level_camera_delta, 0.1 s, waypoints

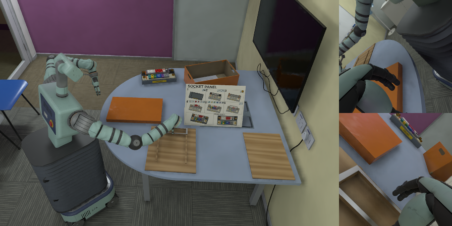R 48 1377 1312, 0 100 0, 6 0 100, 68, tips 13 -1 104, 20 80 106, 5 80 105. L -527 1289 1605, 0 100 0, -48 0 88, 54, tips 13 -6 104, 20 -72 106, 5 -73 105. Base. Camera 1419, 1 68 73, 100 -2 0

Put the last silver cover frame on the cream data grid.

R500508500500500500501t500500500i500500500m500500500 L499499500500500500499t500501500i500499500m500500500 B500499500
